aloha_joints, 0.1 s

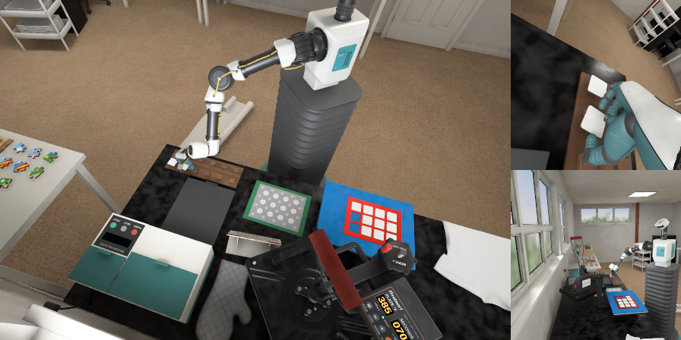R joints -48 66 70 52 -63 142, -5 -732 15, 0 0 -100, -84 -54 0, 28, tips 16 17 107, 16 76 107, 6 44 74, -10 40 66, -21 39 59. Torso joints 426. Base. Camera 819 -764 1124, -50 26 -83, 40 91 4
[-0.830, 1.147, 1.226, 0.905, -1.091, 2.485, 0.29, 0.016, 0.017, 0.107, 0.016, 0.076, 0.107, 0.006, 0.044, 0.074, -0.010, 0.040, 0.066, -0.021, 0.039, 0.059, 0.426, 0.000, 0.000, 0.000]

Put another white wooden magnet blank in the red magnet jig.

[-0.821, 1.141, 1.222, 0.898, -1.095, 2.481, 0.29, 0.016, 0.017, 0.107, 0.015, 0.077, 0.107, 0.006, 0.044, 0.074, -0.010, 0.041, 0.066, -0.021, 0.039, 0.059, 0.426, 0.000, 0.000, 0.000]
